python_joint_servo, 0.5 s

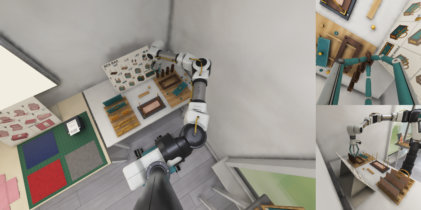R joints 89 48 -106 78 92 -73 29, 651 -392 136, 0 0 -100, 100 0 0, 16, tips 0 -11 199, 14 8 200, -14 8 200. Torso joints 463. Base. Camera 28 -38 1156, 31 -18 -93, -50 -87 0
arm.servo_j([1.550, 0.841, -1.846, 1.357, 1.611, -1.275, 0.514])
arm.gripper.move(0.016)
arm.move_thumb(0.000, -0.011, 0.199)
arm.move_index(0.014, 0.008, 0.200)
arm.move_middle(-0.014, 0.008, 0.200)
torso.move(0.463)
base.move(0.000, 0.000, 0.000)

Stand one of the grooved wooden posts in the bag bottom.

arm.servo_j([1.723, 0.976, -1.826, 1.663, 1.636, -1.429, 0.674])
arm.gripper.move(0.001)
arm.move_thumb(0.000, -0.007, 0.198)
arm.move_index(0.004, 0.005, 0.197)
arm.move_middle(-0.004, 0.004, 0.196)
